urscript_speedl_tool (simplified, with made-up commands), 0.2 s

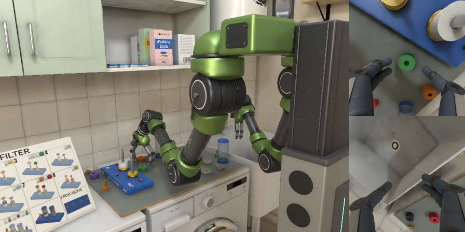R 358 420 1456, 2 97 24, -7 24 -97, 62, tips 0 -40 146, 12 39 147, -12 39 147. L -172 482 1215, 0 100 0, -89 0 46, 62, tips 0 40 145, 12 -39 146, -12 -39 147. Base. Camera 546, -1 21 98, 100 3 0

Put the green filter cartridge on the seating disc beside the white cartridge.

right: speedl(in_tool([0.000, 0.000, 0.000, 0.00, 0.00, 0.00]), a=5)
right: rq_move(128)
right: set_thumb([0.000, 0.000, 0.000])
right: set_index([0.000, 0.000, 0.000])
right: set_middle([0.000, 0.000, 0.000])
left: speedl(in_tool([0.000, -0.001, 0.050, 0.00, 0.00, 0.00]), a=5)
left: rq_move(139)
left: set_thumb([0.000, -0.030, 0.000])
left: set_index([0.000, 0.027, 0.000])
left: set_middle([0.000, 0.030, 0.000])
set_base([0.000, 0.000, 0.00])
